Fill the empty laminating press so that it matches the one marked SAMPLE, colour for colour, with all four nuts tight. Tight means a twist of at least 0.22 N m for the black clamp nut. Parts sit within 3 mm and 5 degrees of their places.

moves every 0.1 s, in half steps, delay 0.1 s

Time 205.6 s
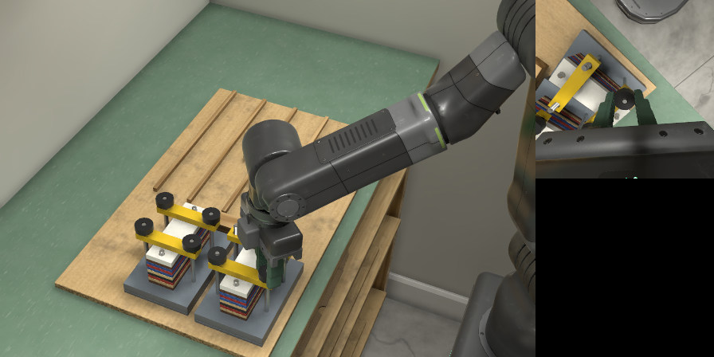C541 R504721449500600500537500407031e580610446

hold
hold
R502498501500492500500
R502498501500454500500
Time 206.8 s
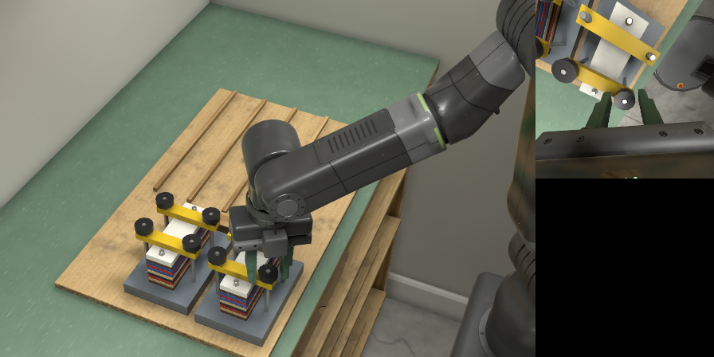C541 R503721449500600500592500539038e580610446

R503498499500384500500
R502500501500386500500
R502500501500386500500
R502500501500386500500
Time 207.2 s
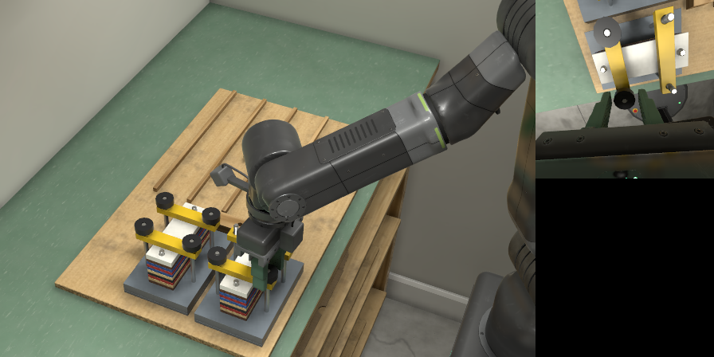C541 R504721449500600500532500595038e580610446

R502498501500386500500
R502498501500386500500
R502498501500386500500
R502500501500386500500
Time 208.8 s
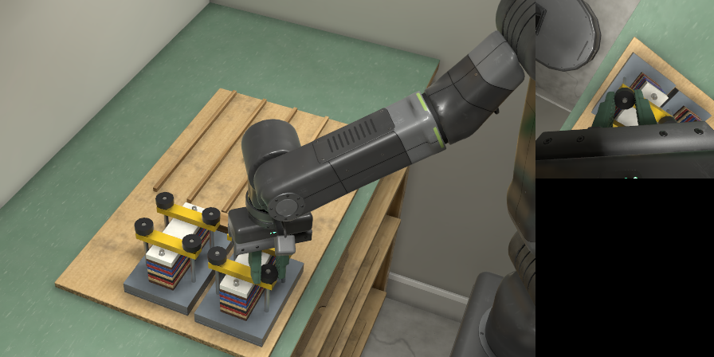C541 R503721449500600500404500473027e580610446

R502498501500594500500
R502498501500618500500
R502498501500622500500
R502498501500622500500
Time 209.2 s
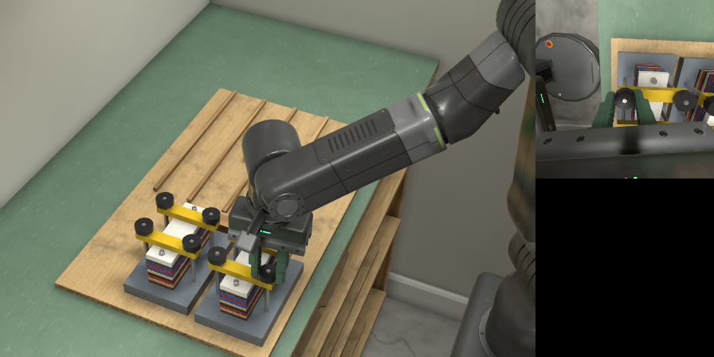C541 R504721449500600500408500538027e580610446

R502498501500622500500
R502498501500622500500
R502498501500622500500
R502498501500622500500
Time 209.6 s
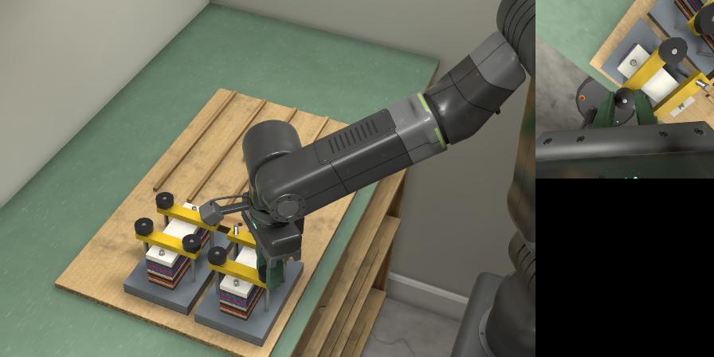C541 R504721449500600500472500596027e580610446

R502498501500624500500
R502498501500624500500
R502498501500622500500
R502498501498622499500
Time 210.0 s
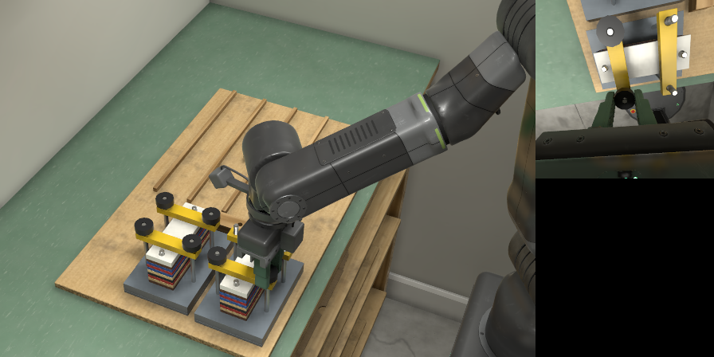C541 R504721449500600500566500575027e580610446

R501498503498616499500
R501498503500576500500
R501498503500532500500
hold
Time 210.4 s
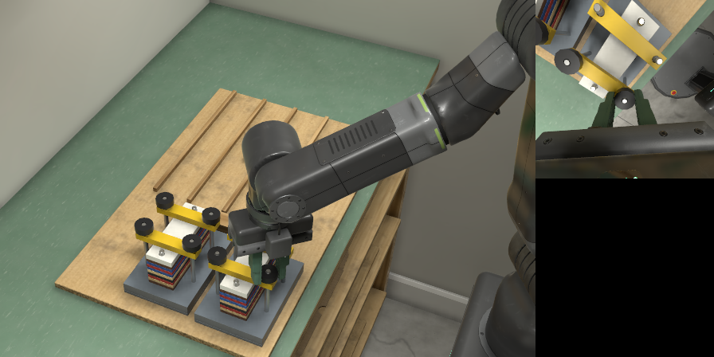C541 R504721449500600500595500531027e580610446

hold
R502498501500502500511
hold
hold
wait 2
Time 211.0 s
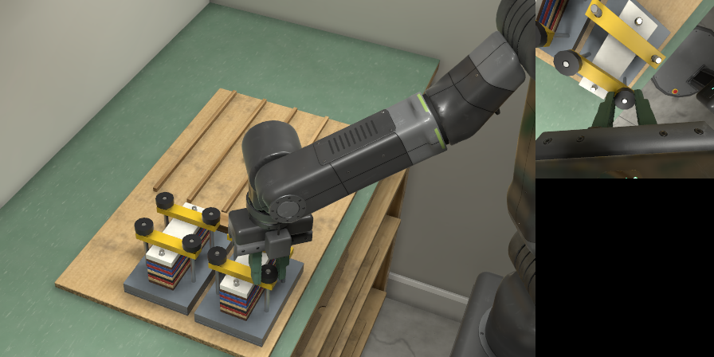C541 R504721449500600500595500530038e580610446

R502500501
R502496501
R502478501
R501456503500494500500
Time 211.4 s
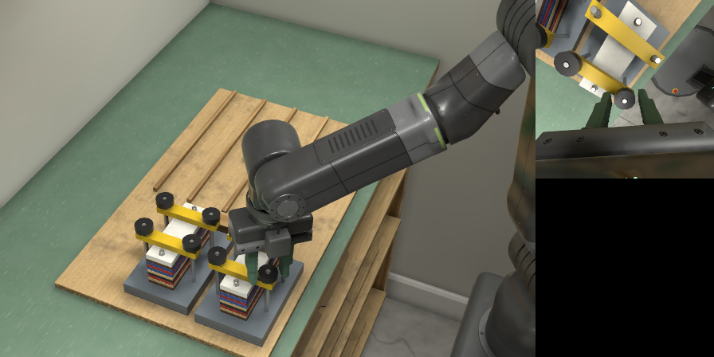C541 R504720449500600500596500529038e580610446

R495444504500466500500
R487448507500432500500
R482466508500404500500
R478484511500390500500
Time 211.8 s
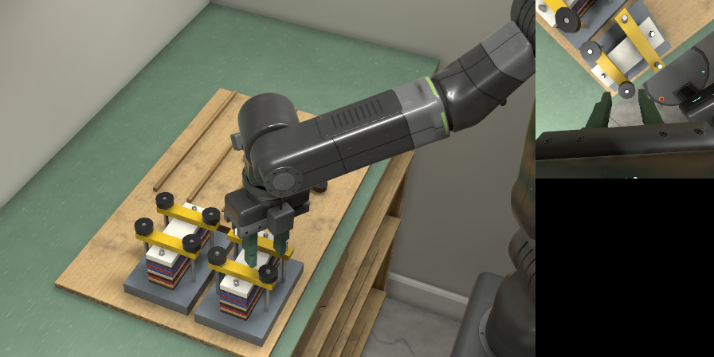C541 R501709450500600500574500567038e584609447

R478494511500386500500
R478496511500384500500
R478496511500382500500
R478496511500384500500
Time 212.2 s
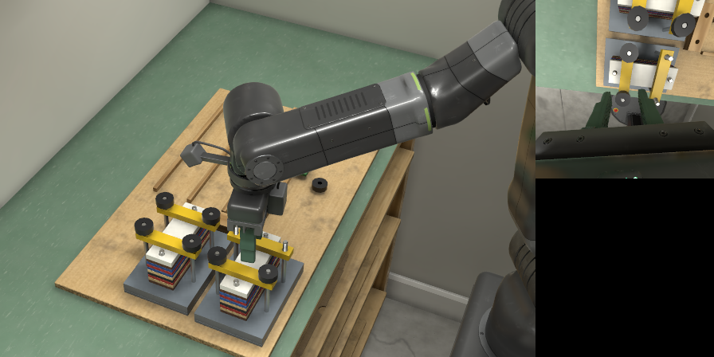C541 R497709452500600500509500600038e581610447

R478496511500384500500
R478496511502384501500
R478496511502384501500
R478496511500382500500
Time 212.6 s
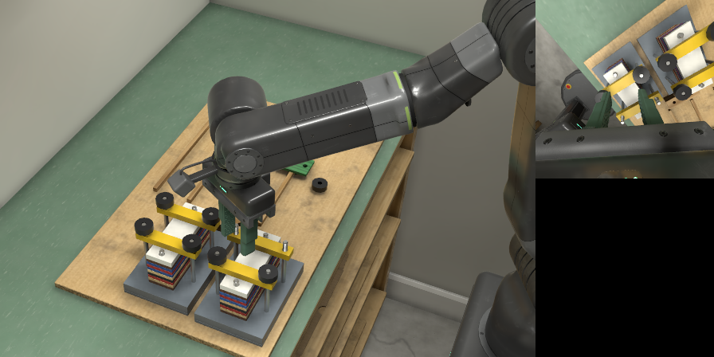C541 R491708455500600500424500565038e575612447

R478496511500382500500
R478498511500384500500
R481504510500390500500
R483514511499400502500
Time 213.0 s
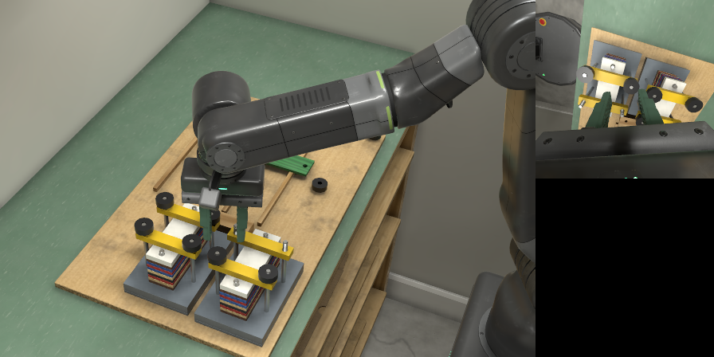C541 R486708457501600500401501486038e571614448

R490534506499436502500
R499552502
R503554499500496500500
R502542501
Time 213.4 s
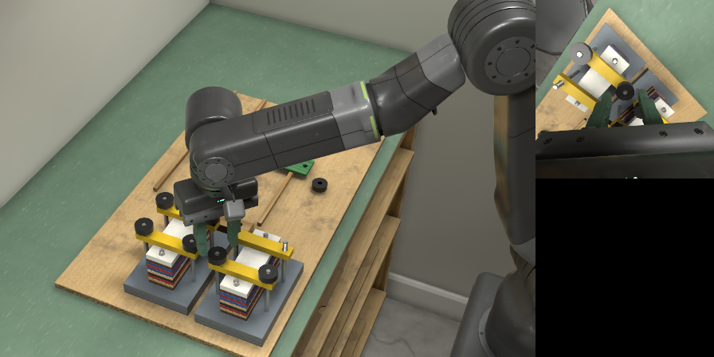C541 R484716457500600500409500458038e567615448

R502526501
R502510501502500501479
hold
hold
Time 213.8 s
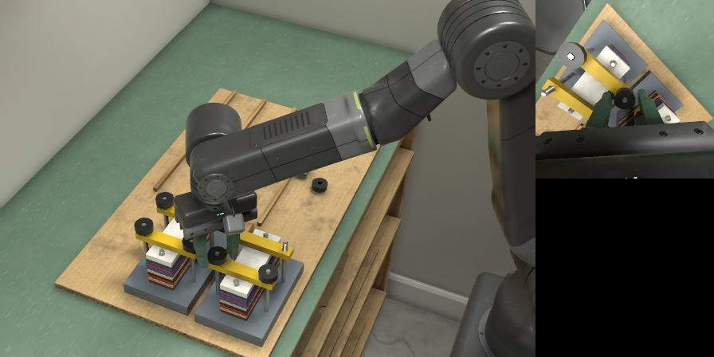C541 R484721457500600500409500458037e564617448

hold
R503498499500508500500
R503498499500548500500
R503498499499592502500
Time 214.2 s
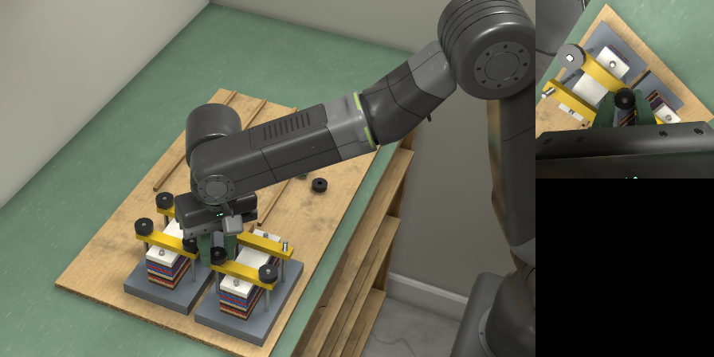C541 R484721457500600500404500471027e564617447

R502498501499616502500
R502498501500620500500
R502498501500620500500
R502498501500620500500
